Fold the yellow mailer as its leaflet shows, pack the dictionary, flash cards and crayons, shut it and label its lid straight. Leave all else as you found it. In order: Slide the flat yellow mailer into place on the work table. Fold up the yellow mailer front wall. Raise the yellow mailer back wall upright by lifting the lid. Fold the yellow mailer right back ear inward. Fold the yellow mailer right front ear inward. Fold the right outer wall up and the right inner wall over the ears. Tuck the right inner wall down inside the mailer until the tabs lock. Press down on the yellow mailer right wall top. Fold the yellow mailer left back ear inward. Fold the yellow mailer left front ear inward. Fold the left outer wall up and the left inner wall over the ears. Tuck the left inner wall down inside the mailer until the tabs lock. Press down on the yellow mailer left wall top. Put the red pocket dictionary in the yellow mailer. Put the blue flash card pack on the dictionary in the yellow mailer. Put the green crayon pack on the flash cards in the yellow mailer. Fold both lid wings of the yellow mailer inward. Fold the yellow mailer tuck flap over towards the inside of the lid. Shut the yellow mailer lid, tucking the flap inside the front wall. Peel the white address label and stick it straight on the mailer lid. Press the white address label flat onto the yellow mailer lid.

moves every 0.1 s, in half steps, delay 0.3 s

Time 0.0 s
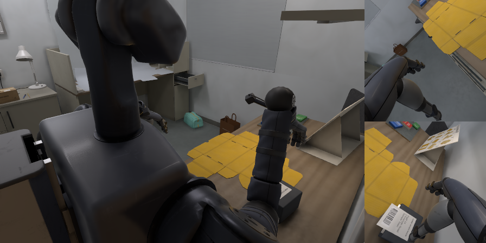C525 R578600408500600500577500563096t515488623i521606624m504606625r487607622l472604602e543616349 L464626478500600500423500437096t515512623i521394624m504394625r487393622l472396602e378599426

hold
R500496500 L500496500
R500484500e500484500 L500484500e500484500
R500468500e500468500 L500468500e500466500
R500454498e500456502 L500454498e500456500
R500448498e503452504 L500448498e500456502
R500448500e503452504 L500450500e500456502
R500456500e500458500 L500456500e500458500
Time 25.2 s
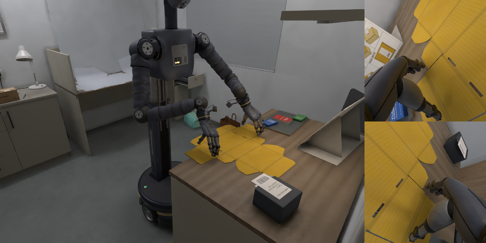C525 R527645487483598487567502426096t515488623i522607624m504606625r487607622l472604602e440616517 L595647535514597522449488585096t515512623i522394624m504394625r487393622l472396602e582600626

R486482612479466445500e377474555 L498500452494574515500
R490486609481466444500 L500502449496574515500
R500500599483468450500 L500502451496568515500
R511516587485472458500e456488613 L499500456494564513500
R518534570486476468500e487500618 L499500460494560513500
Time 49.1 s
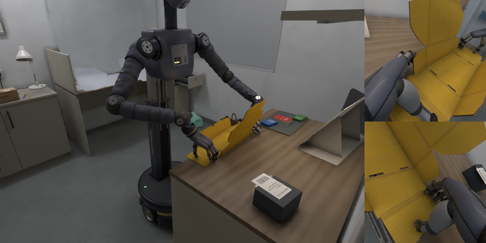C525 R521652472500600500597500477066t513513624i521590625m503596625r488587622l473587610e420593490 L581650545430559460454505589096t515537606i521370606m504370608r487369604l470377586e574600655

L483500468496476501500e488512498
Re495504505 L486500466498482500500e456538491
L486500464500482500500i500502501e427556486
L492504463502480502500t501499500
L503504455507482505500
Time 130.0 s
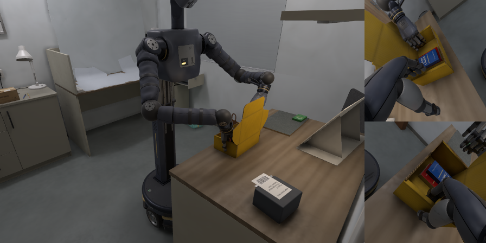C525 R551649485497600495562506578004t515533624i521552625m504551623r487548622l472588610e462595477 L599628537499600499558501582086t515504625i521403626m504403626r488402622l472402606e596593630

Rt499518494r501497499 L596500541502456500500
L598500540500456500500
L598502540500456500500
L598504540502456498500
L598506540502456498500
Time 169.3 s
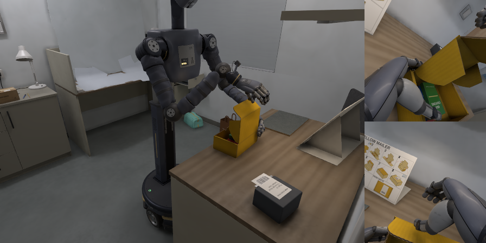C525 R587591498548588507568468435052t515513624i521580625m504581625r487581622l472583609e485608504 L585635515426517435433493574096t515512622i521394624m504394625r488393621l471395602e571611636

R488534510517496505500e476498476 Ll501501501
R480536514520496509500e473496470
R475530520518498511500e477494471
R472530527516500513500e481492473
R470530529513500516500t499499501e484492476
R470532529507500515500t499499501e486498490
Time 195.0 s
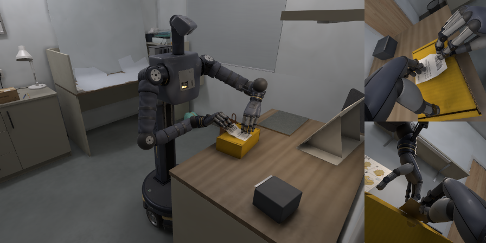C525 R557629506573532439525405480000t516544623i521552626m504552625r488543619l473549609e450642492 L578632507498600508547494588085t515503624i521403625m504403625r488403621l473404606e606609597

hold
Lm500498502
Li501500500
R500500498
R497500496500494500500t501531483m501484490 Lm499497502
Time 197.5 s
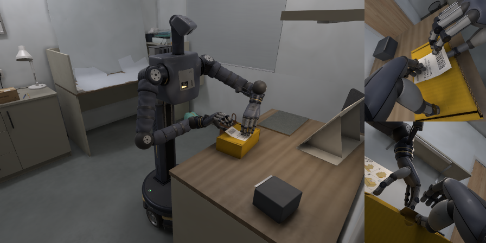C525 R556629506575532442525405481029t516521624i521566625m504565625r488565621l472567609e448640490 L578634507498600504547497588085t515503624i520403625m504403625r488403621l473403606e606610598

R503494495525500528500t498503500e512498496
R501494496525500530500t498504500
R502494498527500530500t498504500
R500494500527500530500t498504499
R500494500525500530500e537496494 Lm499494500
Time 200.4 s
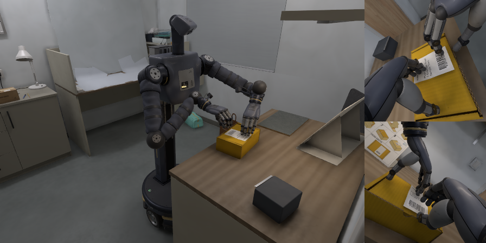C525 R553629508541587472567450445023t515528624i521566625m504566625r488566621l472568609e463639490 L578634507498600504547497588085t515503624i520403625m504403625r488403621l473403606e606610598

R504530497507502517500
R500528500504502510500
R498526500
R498518500
hold
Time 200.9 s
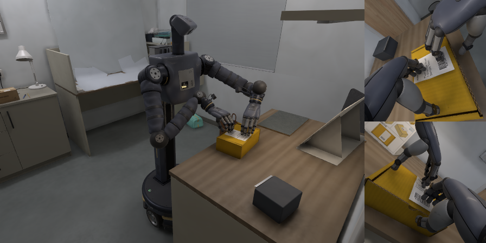C525 R553636508527594477572465440038t515520624i521573625m504573625r488574621l472576609e466640492 L578634507498600504547497588085t515503624i520403625m504403625r488403621l473403606e606610598

Lm500495501
hold
Rt500497500i499502500m500501501r500503500l500503500
R497494496t500491500i499510500m500508501r500509500l500509500
R493474495i499511500m500510501e516490489
R476454480502498502500i500507500m500507500
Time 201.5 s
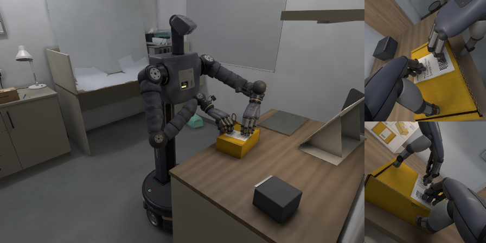C525 R553637508527593477571464440039t515520624i521574625m504575625r488574621l472576609e465641492 L578633507498600504547497588085t515503624i520403625m504403625r488403621l473403606e606610598

R457450461i501501500m500502499
R455456439506492499500 L500506500
R465462423512482496500m500499500 L500492500
R476468415515474493500 L489488508m500496501
R484472417517472493500 L475488520m500501500e508490509
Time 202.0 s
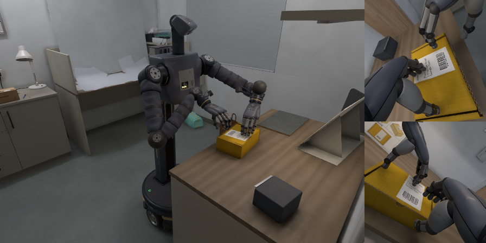C525 R545626499528594481574467442056t515511624i521583625m504583625r488582621l472584609e461636486 L578633507498600505547497588086t515503624i520403625m504401626r488403621l473403606e606610598

R489474421517470493500 L468496530m500504499
R491474422517470493500 L470504529m500505499
R491476420519470493500 L479518518
R493478420519472493500 L493528505
R493480432515476491500 L500522500
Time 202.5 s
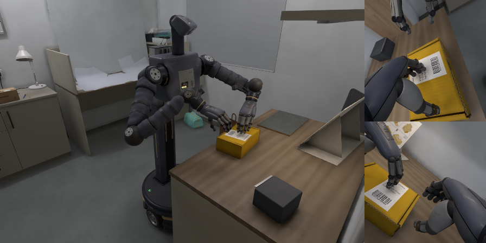C525 R542619480534594502585470457056t515511624i521583625m504583626r488582621l472584609e436622474 L572632512498600507547495588085t515503624i520403625m504402625r488403621l473403606e607609600

R496486450511482494500
R499494470508490497500 L503506504
L504492501m500499502
L514486489
R500500502 L528484475
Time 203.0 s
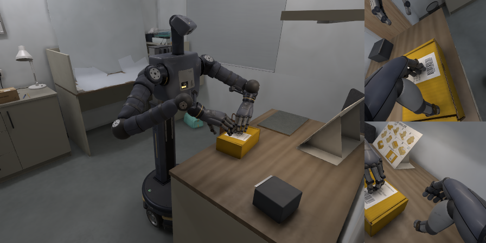C525 R540614465538590520590469470056t515511624i521583625m504583626r488582621l472584609e429614471 L571634513498600506547496588085t515503624i520403625m504403625r488403621l473403606e607610602

L533492470
L532502472m500500499
L521514482
L509524494
L500520500
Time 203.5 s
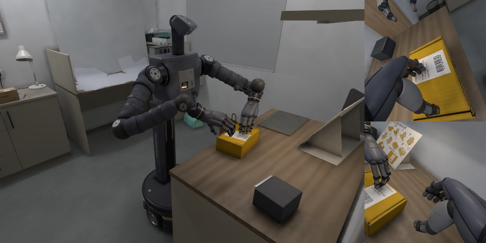C525 R540614465538590520590469470056t515511624i521583625m504583626r488582621l472584609e429614471 L578632507498600507547494588085t515503624i520403625m504403626r488403621l473403606e607608597

L500516502
hold
Lm500499502
hold
Lm499498502
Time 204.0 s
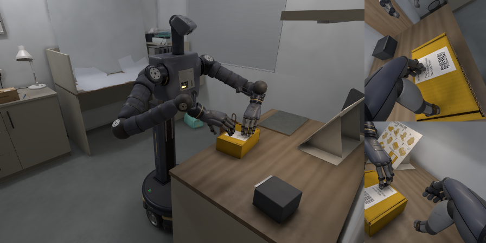C525 R540614465538590520590469470056t515511624i521583625m504583626r488582621l472584609e429614471 L578634506498600505547497588084t515503624i520403625m504404624r488403621l473403606e606609597

L501512504m499497502
L504500510
L505480517
L512462536m500499501
L522450559m500501500
L526454581m501502499
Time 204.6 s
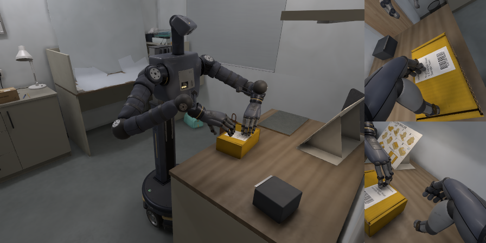C525 R540615464537590520590469470056t515511624i521583625m504583626r488582621l472584609e429614471 L579631508498600507547495588086t515503624i520403625m503401626r488403621l473403606e607608598

L527462591
L528470593
L530472592
L528472593
L527472591
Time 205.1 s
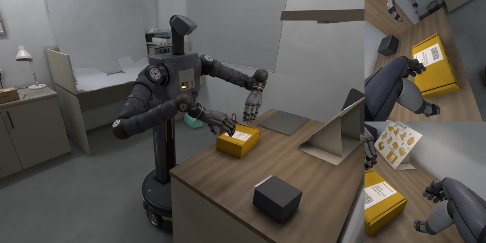C525 R540614465538590520590469470056t515511624i521583625m504583626r488582621l472584609e429614471 L586621528498600507547495588085t515503624i520403625m504403625r488403621l473403606e611603616

L523478575
L518484556
L509490531
L502496512
hold
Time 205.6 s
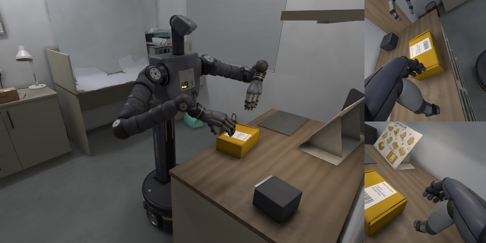C525 R540614465538590520590469470056t515511624i521583625m504583626r488582621l472584609e429614471 L592615549498600507547495588085t515503624i520403625m504403625r488403621l473403606e611596638

hold
hold
hold
hold
hold
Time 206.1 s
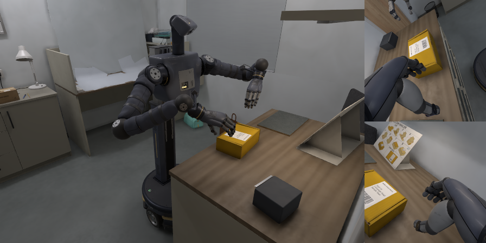C525 R540615465537590520590469470056t515511624i521583625m504583626r488582621l472584609e429614471 L592614551498600507547495588085t515503624i520403625m504403625r488403621l473403606e611596640

hold
hold
hold
hold
hold
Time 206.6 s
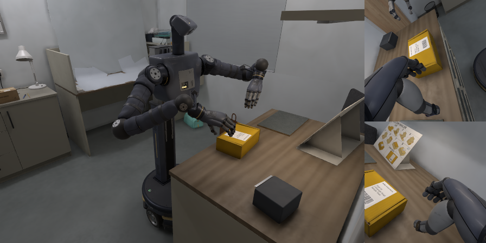C525 R540614465538590520590469470056t515511624i521583625m504583626r488582621l472584609e429614471 L592614551498600507547495588085t515503624i520403625m504403625r488403621l473403606e611596640

done
